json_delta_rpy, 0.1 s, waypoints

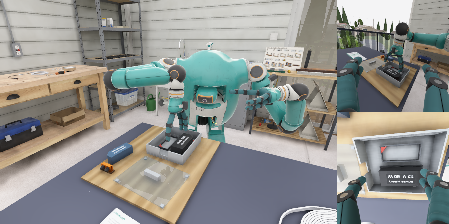R 450 -159 87, 13 2 -99, -90 41 -11, 119, tips 0 -69 145, 12 68 147, -12 68 147. L 413 86 230, 19 -98 -7, -98 -20 5, 126, tips 0 75 145, 12 -74 147, -12 -74 147. Camera 1139 -125 454, -92 -9 -37, -9 100 0

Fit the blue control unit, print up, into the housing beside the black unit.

{"right": {"position": {"x": 15.6, "y": -58.8, "z": 20.0}, "rotation": {"roll": 0.9, "pitch": -16.5, "yaw": -2.4}, "grip": 0.86, "thumb": {"thumb_x": 0.0, "thumb_y": 9.7, "thumb_z": 2.5}, "index": {"index_x": 0.0, "index_y": -8.5, "index_z": 1.3}, "middle": {"middle_x": 0.0, "middle_y": -8.5, "middle_z": 1.3}}, "left": {"position": {"x": -0.3, "y": -0.3, "z": 0.5}}}
